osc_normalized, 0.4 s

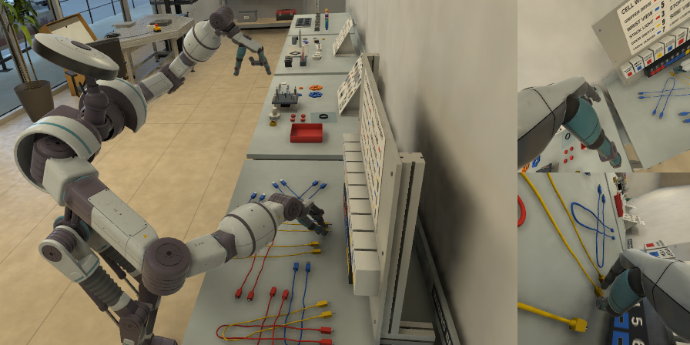R 844 40 876, 65 4 -76, 1 100 6, 9, tips 22 37 153, 24 79 154, 9 54 93. L 539 549 1310, 0 0 -100, -100 0 0, 85, tips 21 14 152, 22 -129 153, 8 -54 93. Base. Camera 837 -1181 1830, -15 85 -50, 99 14 -6

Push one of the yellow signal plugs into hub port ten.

[0.000, -0.001, -0.032, 0.000, 0.000, 0.000, 0.85, 0.000, 0.000, 0.000, 0.000, 0.000, 0.000, 0.000, 0.000, 0.000, 0.000, 0.000, 0.000, 0.000, 0.000, 0.000, -0.43, 0.000, 0.000, 0.000, 0.000, 0.000, 0.000, 0.000, 0.000, 0.000, 0.000, 0.000, 0.000]
